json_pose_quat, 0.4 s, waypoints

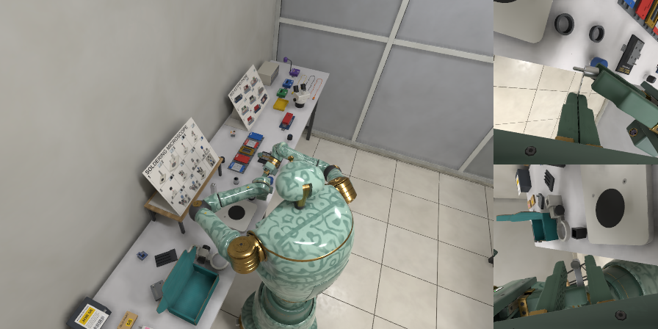R 428 -111 198, -23 80 -55, 39 -45 -81, 24. L 386 -117 190, 35 -44 -82, 53 -63 57, 0. Base. Camera -325 510 1443, 54 -39 -75, -57 -82 1
{"right": {"position": [0.428, -0.111, 0.198], "rotation": [0.473, -0.850, -0.232, 0.004], "gripper": 0.024}, "left": {"position": [0.386, -0.117, 0.190], "rotation": [0.282, 0.897, 0.326, 0.095], "gripper": 0.000}, "base": [0.000, 0.000, 0.000]}

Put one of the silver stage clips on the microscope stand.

{"right": {"position": [0.426, -0.105, 0.193], "rotation": [0.476, -0.848, -0.233, 0.002]}}
